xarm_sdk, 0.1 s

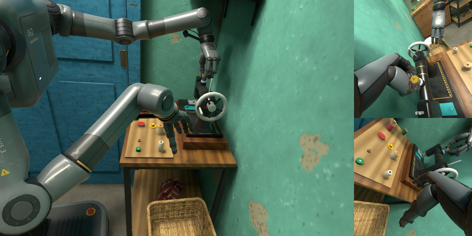R 520 -126 134, 30 -16 -94, 49 87 1, 96, tips 17 -13 122, 29 106 123, 6 107 125, -18 107 121. L 703 151 271, 0 1 -100, -15 99 1, 22, tips 18 -26 123, 25 -65 124, 6 -65 123, -13 -40 59. Base. Camera 332 -662 548, 26 82 -50, 96 -25 10
right.set_servo_cartesian([520.3, -125.8, 133.8, 179.5, 20.2, 150.3])
right.set_gripper_position(850)
right.move_thumb(16.9, -12.7, 121.9)
right.move_index(29.1, 106.0, 123.5)
right.move_middle(5.6, 107.0, 124.6)
right.move_ring(-18.0, 106.8, 121.1)
left.set_servo_cartesian([703.3, 151.5, 271.1, 179.4, -0.1, -171.4])
left.set_gripper_position(193)
left.move_thumb(18.1, -26.4, 123.4)
left.move_index(25.1, -64.6, 123.9)
left.move_middle(5.6, -64.7, 123.4)
left.move_ring(-13.3, -40.4, 58.5)
base.move(0.0, 0.0, 0.0)

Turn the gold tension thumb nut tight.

right.set_servo_cartesian([519.5, -124.5, 134.6, 179.5, 20.2, 150.3])
right.move_thumb(16.8, -12.7, 121.9)
left.set_servo_cartesian([702.1, 151.3, 270.9, 179.9, 0.2, -151.4])
left.set_gripper_position(192)
left.move_thumb(17.6, -27.0, 123.0)
left.move_index(25.1, -65.0, 123.7)
left.move_middle(5.6, -64.7, 123.5)
left.move_ring(-13.4, -40.4, 58.6)
